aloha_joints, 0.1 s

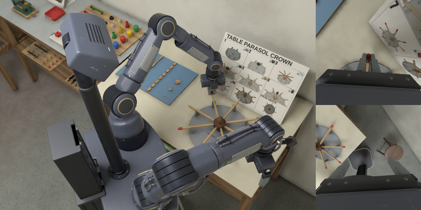R joints 1 8 6 100 -21 75 19, 404 -261 332, 0 0 -100, -15 -99 0, 110. L joints 13 49 5 89 -36 44 92, 518 278 61, 0 1 -100, 97 -25 0, 11. Torso joints 590. Base. Camera 3 -648 1364, 15 59 -80, 94 -34 -8
[0.234, 0.848, 0.086, 1.561, -0.633, 0.764, 1.606, 0.10, 0.022, 0.132, 0.101, 1.744, -0.372, 1.311, 0.336, 1.00, 0.590, 0.000, 0.000, 0.000]

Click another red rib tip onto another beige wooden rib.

[0.226, 0.850, 0.091, 1.568, -0.624, 0.766, 1.613, 0.00, 0.023, 0.131, 0.101, 1.744, -0.372, 1.311, 0.336, 1.00, 0.590, 0.000, 0.000, 0.000]
